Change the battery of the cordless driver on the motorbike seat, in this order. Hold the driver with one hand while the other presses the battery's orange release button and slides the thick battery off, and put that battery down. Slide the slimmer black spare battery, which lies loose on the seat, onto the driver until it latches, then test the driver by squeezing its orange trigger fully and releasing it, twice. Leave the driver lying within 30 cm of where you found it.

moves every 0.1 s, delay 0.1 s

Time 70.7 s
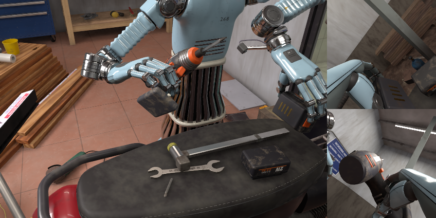C534 R503593402558568455555427460036t516563628i525614628m507615627r489616623l473615606e446616504 L594610417523597509465499594107t519471627i525347627m506349627r488349623l473352607e627547498

R494499497485502508500e506505497 L522524500504500486500
R495499497485501509500e506504497 L514534501503500491500
R495499498485501509500e508505496 L505537502
R496500500485501509500e507505498 L500534501t499485502i499512503
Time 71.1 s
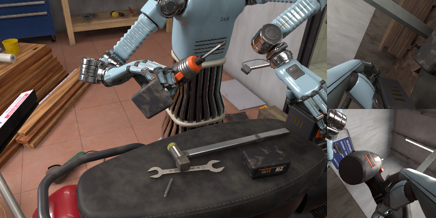C534 R500594399548562438565427477036t516563628i525614628m507615627r489617623l474615606e450620502 L603621417539591515465499594107t519471627i525347627m506349627r488349623l473352607e625551495

R496500501485501509500 L500528501
R497499503486501510500t502513498i499492498r500497499 L500520501
R499499504486501510500 L499515502
R499499505486501510500 L500510501
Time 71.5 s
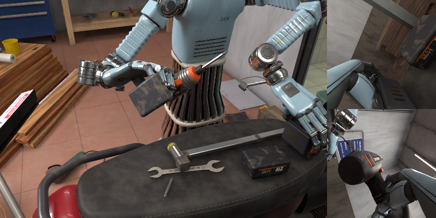C534 R498595399537552423575434492036t517563628i525614628m507615627r489617622l474615606e453622501 L603633417539591515465500594107t519471627i525347627m506349627r488349623l473352607e623559494

R499500505487502511500 L500508502
R499500504487502511500 L500503501
R499500505487501510500 L500501502t499489502i499509503m501506501r500502500
R499501504487501510500 Lt500496501i500503501m500502501r500501500
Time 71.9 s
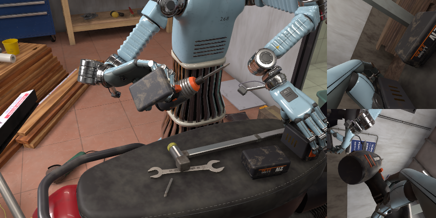C534 R497595399528539412585448504036t517563628i525615628m507615627r489617622l474615606e455625502 L603637417539591515465500594107t518471627i525347627m506348627r488348623l473352607e623562493

R499502504486502511500 Lt501501500i500499500m500499500r500499500l500499500
R499501503486502511500e499502504 Lt501503500i500498500m500497500r500498501l500496500
R498501503487501510500 L500501502t500505499i500497499m500495499r500496499l500495499e499497500
R498500504487501510500 L500500502t499511496i499487492m500485493r500485492l500488490
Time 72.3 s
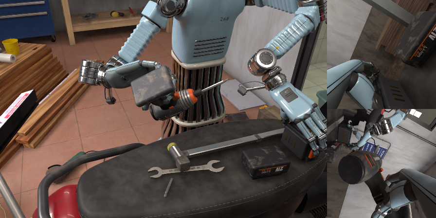C534 R496596400520522404593465512035t517563628i525615628m507615627r489617622l474615606e456626504 L603637417539591515465499594108t519474627i526342626m506346627r489346623l472348606e623562493

R498501504487502511500 Lt498516491i499485490m500485492r500483490l500488488
R499501503486502511500 Lt498515493i499489493m500489493
R498501502486501510500 Lt498512493i500498498l500494494
R498501502487501510500 Lr500499499l499495494
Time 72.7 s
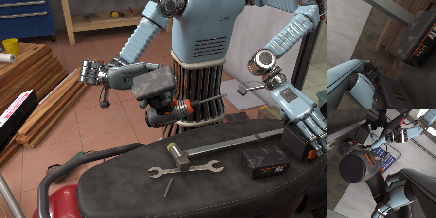C534 R495597401516502401598485515035t518564628i525615627m507615627r489617622l474615606e457628505 L603637417539591515465500594108t517487622i525328617m506330619r489329613l473337596e622561493

R498501502487502511500 Lt499503497i500502501
R498501502486502511500 L501499502t499501499
R498501502486501511500
R498501502487501510500i499490499r500497500
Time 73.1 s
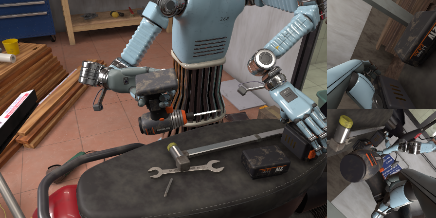C534 R494598401515483403599505514035t518564628i525615627m507616627r489617622l474615606e459630506 L603637418539591515465500594108t516490619i525330618m506330618r489329613l472333591e622561493

R498501501487502510500
R499500501489502508500
R499499501492501506500
hold
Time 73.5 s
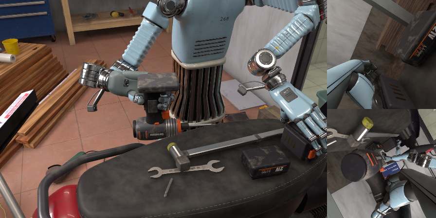C534 R493598402516467407597522509035t518565628i524616627m507616627r489617622l474615606e460631507 L603637418539591515465500594108t516491619i525330618m506330618r489329613l472333591e623561493

hold
hold
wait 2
R500498501501500499500 L500500500
L500501500
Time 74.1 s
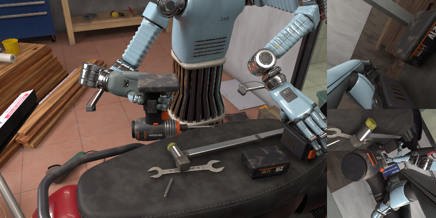C534 R493598402517466408597523509034t518565628i524616627m507616627r489617622l474615606e460631507 L603637418539591515465500594108t516491619i525330618m506330618r489329613l472333591e623561493

hold
R501497500
R501497500501500500500 Lt500501500
Rt499511498i499489498m500495499
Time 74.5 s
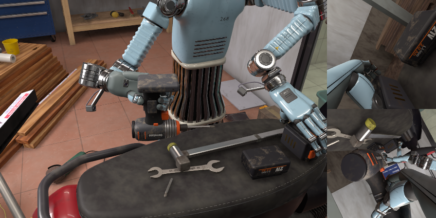C534 R493598402517466407597523509034t518565628i524616627m507616627r489617622l474615606e460631507 L602637417539591515465500594108t516491619i525330618m506330618r489329613l472333591e622562493

L498495500
L495486499
L488477495499501501500
L480473491498502504500t500501499
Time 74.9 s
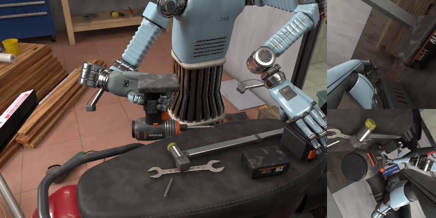C534 R493598401517467407597523509034t518565628i524616627m507616627r489617622l474615606e460631507 L601634417539591515465500594108t516490620i525330618m506330618r489329613l472333591e622560493

L472476486498503508500
L468484481497503512500e490497497
L466492479496504515500e490503496
L467496479495505516500e492507496
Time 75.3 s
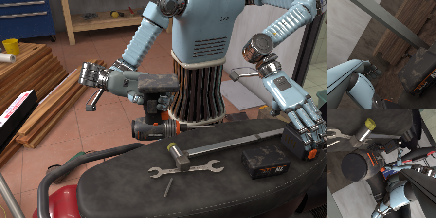C534 R493598401517467407597523509034t518565628i524616627m507616627r489617622l474615606e460631507 L588626409526596510469499595108t516491619i525330618m506330618r489329613l472333591e618557492

L468498480495505515500t500492505i500512508m500512508r500512508l500509510
L468500480495505515500t500489507
L474505484495504513500t500489506i500511507m500512507r500512507
L485512490497502508500t500488503i500511504m500512503r500512503l501506506
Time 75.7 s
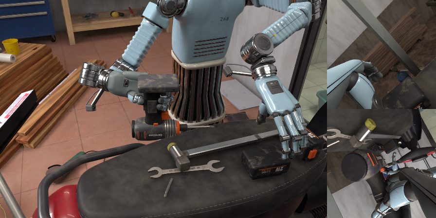C534 R493598401517467407597523509034t518565628i524616627m507616627r489617622l474615606e460631507 L573625399505600503477499597108t516482625i525340625m506340625r489340620l472341600e614561490

L493512496498501504500i500499500m500501500r500506502
L498507500t500498501i500502501m500501500r500504501l500504504
Lt500505499i500505500m500504500r500503500
Lt500497499i500505501r500503500l500502502
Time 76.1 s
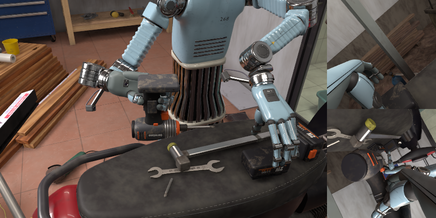C534 R493598401517467407597523509034t518565628i524616627m507616627r489617622l474615606e460631507 L569629397500600500478500598108t516474628i525345627m506345626r489348622l472346605e612566489

Lt500498500i500501501m500502501
Lt500494502i500507502m500504501
L500506501t500501500i500502500m500501500
L500515501t500498500i500501500m500501500
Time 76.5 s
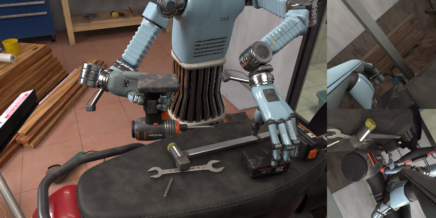C534 R493598401517467407597523509034t518565628i524616627m507616627r489617622l474615606e460631507 L569630397500600500478500598103t516472628i525352629m506352628r489350622l472348606e612566489

L500520501t500499499i500498499e496510499
L500520501t500499499e495509499
L500517501
L501515501
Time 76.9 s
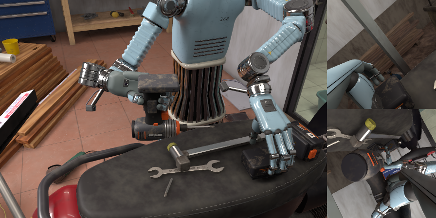C534 R493598401517467407597523509034t518565628i524616627m507616627r489617622l474615606e460631507 L569638397500600500478500598103t516470627i525351628m506351627r489350622l472348606e611570489

L501509501
Rt498511498
hold
Lt500498501i500503500m500503500r500504500l500502500
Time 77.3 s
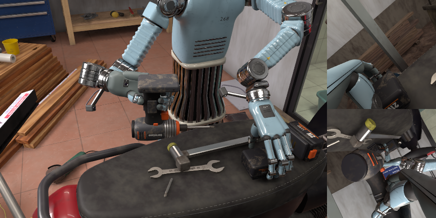C534 R493598401517467407597523509034t517565628i524615627m507616627r489618622l474615606e460631507 L569642397500600500478500598103t516471626i525351628m506351627r489350622l472348606e610573489

Lt500494503i500512500m500512500r500512500l500512500
Lt500489501r500512500
Lt500488500i500511500m500512500r500512500l500510499
Li500505500m500505500r500505500
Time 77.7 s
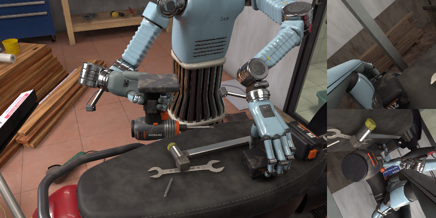C534 R493598401517467407597523509034t517565628i524615627m507616627r489618622l473615606e460631507 L569642397500600500478500598084t516463629i525362628m506362627r489362622l473360607e610573489

Li500499500m500499500r500499500l500505500
L500499501t500503500i500501500m500501500r500501500l500505500
Lt500499502i500508501m500505500r500502500l500501500
Lt499493503i500513501m500508500
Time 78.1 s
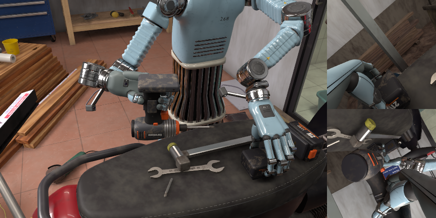C534 R493598401517467407597523509034t517565628i524615627m507616627r489618622l473615606e460631507 L569642397500600500478500598083t517463628i525363627m506363627r489364622l473365606e610573489

Lt499488502i499511501r500503501l500501500
Lm500505500r500503501l500501500
Lt500491499i499509500m500505500r500503500
Lt501492499l500501500
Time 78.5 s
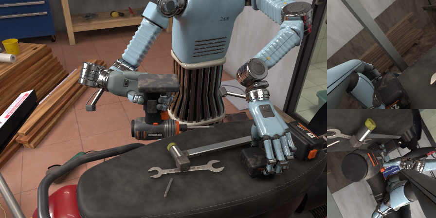C534 R493598402517467407597523509034t517565628i524615627m507616627r489618622l473615606e460631507 L569642397500600500478500598074t516458630i524368628m506367627r489367623l473366606e610573489

hold
hold
L501487501500501500500r500502500
R502497501 L501473501
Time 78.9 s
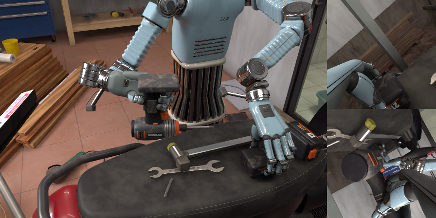C534 R493598402517467407597523509034t517565628i524615627m507616627r489618622l473615606e460631507 L569642397500600500478500598079t516462628i524366628m506366628r489366622l473366606e610573489

R507497504 L500457502500502500500
R513498507 L499446503e508468502
R521500509 L500442503500502500500e507465503
R527500511500500499500 L499442503500503500500e505465504
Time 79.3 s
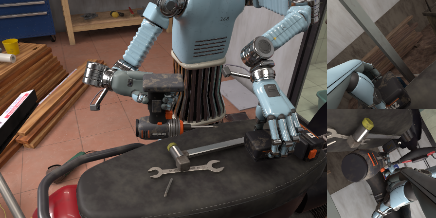C534 R496599403517467407597523509034t517565628i524615627m507616627r489618622l473616606e461632508 L569623398500600500480500598079t516461628i524366628m506366628r489366622l473366606e613564490

R530500512 L499442503
R530501512 L500442503500502500500
R530501512 L499443502500503500500
R530501512 L499443502e498471507
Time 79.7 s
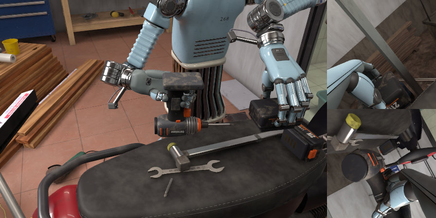C534 R509600408516467407597523508034t517565628i524615627m507616627r489618622l473616606e465636512 L569599399500600501484499599079t517461628i524366628m506366628r489366622l473366606e615550492

R531500513t500510498i499490499e509507509 L499443504499502500500
R530501513500500498500e509506509 L497444506499503500500
R530501512e511507508 L488451514500503500500
R530501512e512507506 L477462523500503500500
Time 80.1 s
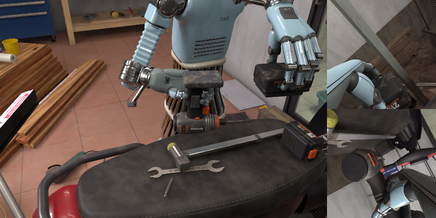C534 R522602413515466407597522508035t517565628i524616627m507616627r489618622l473615606e470640516 L568575400500600500488500599079t516461628i524366628m506366628r489366622l473366606e614538495

R530500512 L466478531500504500500
R528500512 L462492536500503499500
R523500509 L461501537500503500500
R517500507 L462503535500503500500
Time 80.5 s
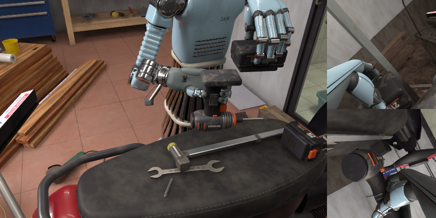C534 R535603418515466407597522508035t517565628i524616627m507616627r489618622l473615606e475643519 L553568413500600500493500600079t517461628i524366628m506366628r489366622l473366606e612531497

L472510527500502500500
R502498502 L484515516500502500500
L494511507
Lt499488501i500511500
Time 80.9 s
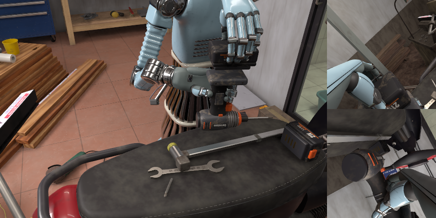C534 R538603419515466407597522508035t517565628i524616627m507616627r489618622l473615606e477644520 L542573423500600499496501600079t517461628i524366628m506366628r489366622l473366606e609531496

hold
L500498501
L500499501
L499501501
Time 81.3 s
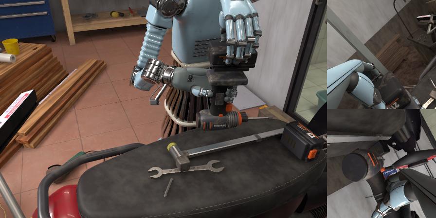C534 R538603419516466407597522508035t517565628i524616627m507616627r489618622l473615606e477644520 L542574423500600500496500600079t516461628i525366628m506366628r489366622l473366606e609531496

L499503502500500499500e498499500
L499506502499500499500e498499500
L499506502
L500506502
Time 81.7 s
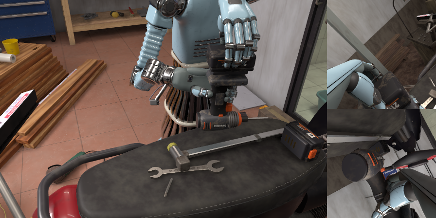C534 R538603419516466407597522508035t517565628i524616627m507616627r489618622l473615606e477644520 L542577423501600499496501600079t516461628i525366628m506366628r489366622l473366606e609531496

L501505501
L500505501
L500504501
L500506502
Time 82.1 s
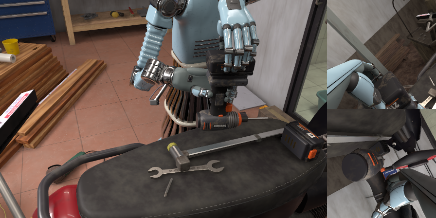C534 R538604419516466407597522508035t517565628i524616627m507616627r489618622l473615606e477644520 L542579423501600499496501600079t516461628i525366628m506366628r489366622l473366606e609533495

L500507502
L500509502
Rt499511498i500490499r499497500l499499500 L500510502
R501493501 L500510502
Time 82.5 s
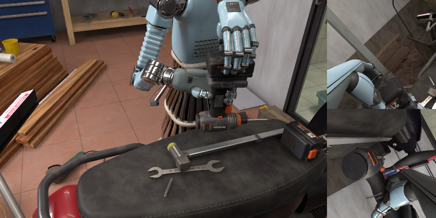C534 R538604419516466407597523508034t518565628i524616627m507616627r490618622l474616606e477644520 L542581423501600498496502600079t516461628i525366627m506366628r489366622l473366606e609534495

L500508502
L500503502
Rr500497500 L500499503
L500495503
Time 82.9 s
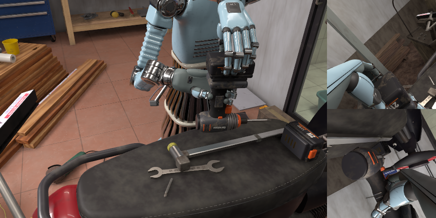C534 R538604419515466407597522508033t519566628i525616627m507616627r489619622l474616606e477644520 L542581423501600499496501600079t516461628i525366627m506366628r489366622l473366606e609534495

L500493502
L499491501
L499490501
L500491502
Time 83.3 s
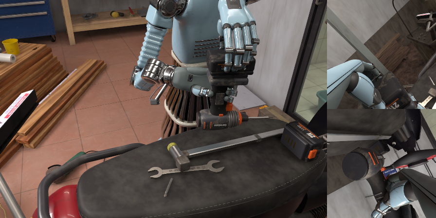C534 R538602419515465407597521508033t518566628i525616627m507616627r489619623l473616606e477644520 L542578423501600499496501600079t516461628i525366627m506366628r489366622l473366606e609533495

hold
hold
hold
L499497501
L500501501t500491501i500508500m500505499r500502500
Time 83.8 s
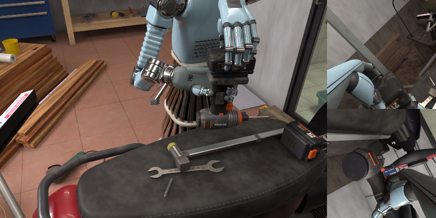C534 R538602419515466407597521508033t517566628i525615627m507616627r489619623l473616606e477644519 L542578423501600499496501600079t516461628i525366627m506366628r489366622l473366606e609533496

L500501502t500497500i500503500m500502500r500501500l500501500
Lt500501501i500499500m500499500r500499500l500499500
Lt500502500i500497500m500497500r500497500l500498500
Lt500503500i500495500m500495500r500495500l500494500
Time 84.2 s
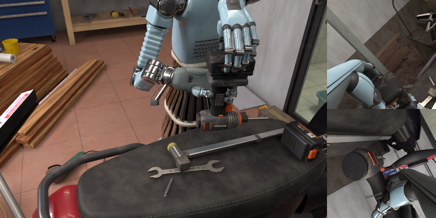C534 R538603419515466407597521508033t518566628i525616627m507616627r489619622l473616606e477644520 L542579423501600499496501600081t516462628i525365627m506365628r489365622l473366606e609533495

Lt500510499i500485500m500484500r500488500l500483500
Lt500510499m500487500l500484499
Rt500510498r499497500 Lt500507498i500492499r500491500l500492499
Lr500495500
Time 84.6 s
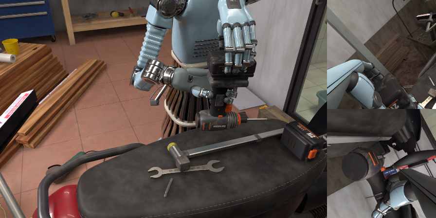C534 R538604419516466407597522508033t518566628i525615627m507616627r489620622l473617605e477644520 L542579423501600499496501600103t516470628i525351628m506351628r489354623l472348606e609533495

Lt500501499m501500500
hold
Li500500501
L500497501t500505499i500495500m500495499r500495500l500497497e498494502
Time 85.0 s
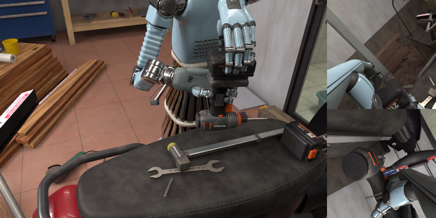C534 R538603419516466407597522508033t518566628i525615627m507616627r488620623l473617605e477644520 L542579423501600499496501600107t516472627i525349627m507349628r489349623l472347606e609533495

L500489501e497491503
L501478503i500497500m500496500
L507469507l500499500
R500497500501500499500 L515465512
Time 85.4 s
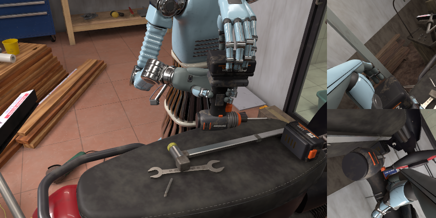C534 R538603419516466407597522508033t518566628i525615627m507616627r488620623l473617605e477643520 L542574423501600499496501600108t516475627i525345627m507345627r488344623l472345603e609530497

R496498499503502497500 L527474520
R490499498506505495500 L536488526
R484500496510507493500 L540496528e541496522
R479500494513509491500 L539499528e538497524
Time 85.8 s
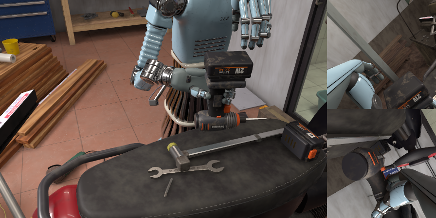C534 R536604418512469406598519506033t519566628i525615627m507616627r488620623l474617605e477644521 L552564430501600498497502600108t516476626i525345627m507344627r488344623l473346605e620526503

R477499493514510490500 L532500523l499498498
R477500493513510490500e509503503 L523500517
R477500493513509490500e510503502 L512500510501500499500
R477501493514510490500
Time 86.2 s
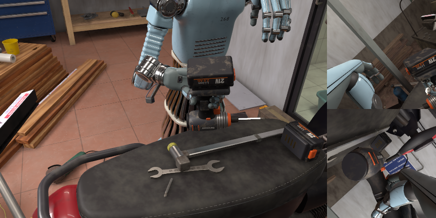C534 R525606414495488401600506494034t519566628i525615627m507616627r488620623l474617605e479645523 L566564440501600498497502600108t516476626i525345627m507344628r488344623l473347605e634525512

R476501492514510489500 L500500501
R477501492513510490500
R477500493513510490500
R477500493513510490500e509501490
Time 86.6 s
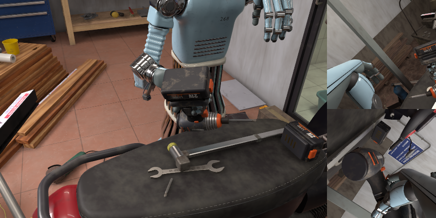C534 R514609410480510402598495480034t519566628i525615627m507616627r488620623l474617605e482645522 L567564441501600499497501600108t516476626i525345627m507344628r488344623l473347606e634525513

R477501492513510490500e509500488
R477501492513510490500e506498486
R477500492513510490500e504497485
R477499492513510490500e502496483
